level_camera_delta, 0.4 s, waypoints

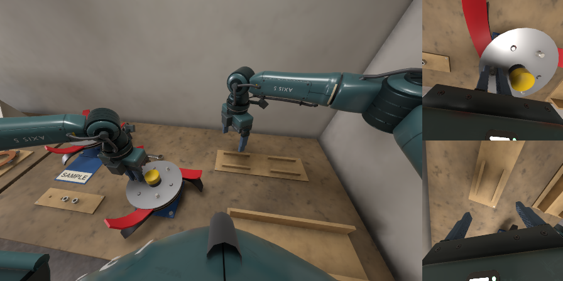R 80 361 395, -1 100 0, 44 0 -90, 98. L -240 408 263, 0 100 0, 98 0 -18, 16. Base. Camera 527, 0 68 73, 100 0 0

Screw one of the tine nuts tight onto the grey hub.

R500500500 L499500500500544501493
